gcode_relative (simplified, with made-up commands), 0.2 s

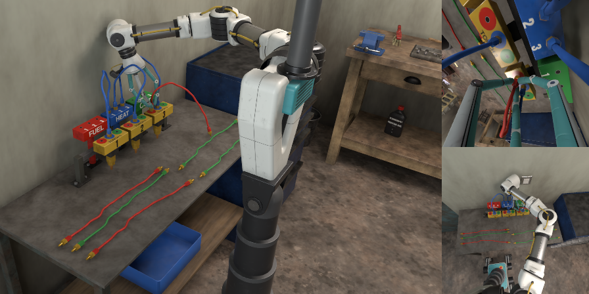R 602 -306 179, -33 -18 -93, 57 -82 -4, 9, tips 0 -9 198, 10 6 197, -8 7 199. Base. Camera -289 876 929, 38 -76 -53, -87 -49 8

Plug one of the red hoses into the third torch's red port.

G91 G1 X0.0 Y0.0 Z0.0 A0.0 B0.0 C0.0 S19.9
M100 (thumb) 0.0 3.1 -2.0
M100 (index) -4.1 -2.9 -2.1
M100 (middle) 3.5 -3.0 -3.0
